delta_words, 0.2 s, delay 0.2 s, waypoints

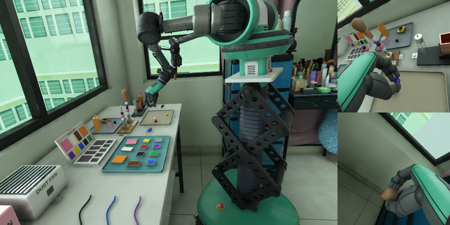R 29 207 1447, 1 100 1, 9 -2 100, 26, tips 14 25 124, 23 66 125, 6 66 125, -10 43 56, -22 42 51. L -124 332 1075, -8 99 7, 90 4 44, 9, tips 15 -35 124, 24 -60 126, 6 -58 125, -10 -40 60, -21 -40 54. Base. Camera 414, -3 34 94, 100 8 0

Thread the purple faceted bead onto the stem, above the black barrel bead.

R down 1 tipaway 0 close 15t501511497i499496499m500495498r500500500l500500500 L left 43 up 49 near 79 ccw 4 tipright 1 close 9t501494498i499504499m500502499r500497498l500499498 B500500500
